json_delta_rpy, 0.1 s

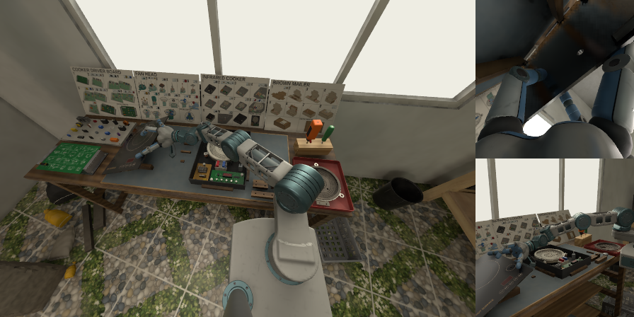R 549 670 146, 6 98 -16, 2 16 99, 37, tips 0 -33 160, 123 0 139, 0 23 157, -124 0 138. Base. Head 3 55. Camera 13 169 760, 57 3 -82, 5 -100 0

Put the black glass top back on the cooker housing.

{"arm": {"position": {"x": -0.1, "y": -0.9, "z": 6.0}, "grip": 0.12, "thumb": {"thumb_x": 0.0, "thumb_y": 1.2, "thumb_z": -1.2}}}
